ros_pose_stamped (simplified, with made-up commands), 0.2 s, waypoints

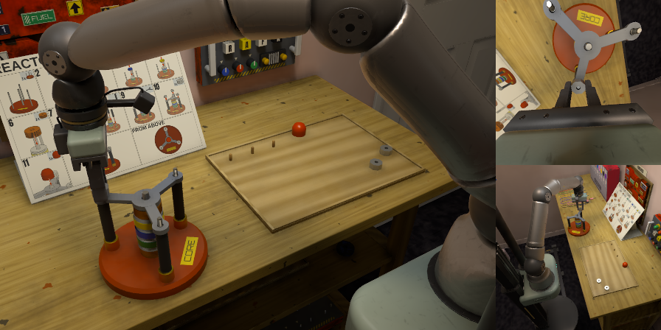R 418 479 1014, 0 0 -100, -96 27 0, 25. Base. Camera -211 582 1479, 70 -42 -58, -51 -86 1
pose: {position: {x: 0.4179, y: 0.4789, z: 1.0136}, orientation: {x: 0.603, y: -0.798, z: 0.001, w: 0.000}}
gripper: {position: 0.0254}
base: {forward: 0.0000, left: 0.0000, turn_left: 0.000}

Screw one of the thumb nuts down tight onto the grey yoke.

pose: {position: {x: 0.4187, y: 0.4795, z: 1.0135}, orientation: {x: 0.696, y: -0.718, z: 0.001, w: 0.000}}
gripper: {position: 0.0374}
base: {forward: 0.0000, left: -0.0002, turn_left: 0.000}
